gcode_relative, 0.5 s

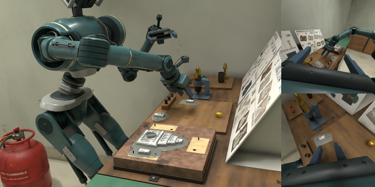R 495 10 76, 25 61 -75, 92 -40 -1, 38. L 338 229 278, 49 -87 -7, -87 -48 -12, 110. Base. Camera 757 -1074 448, -38 87 -31, 93 37 -7

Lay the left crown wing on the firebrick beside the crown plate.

T1 G91 G1 X-0.7 Y43.1 Z-13.4 A1.0 B-0.6 C11.9 S38.1
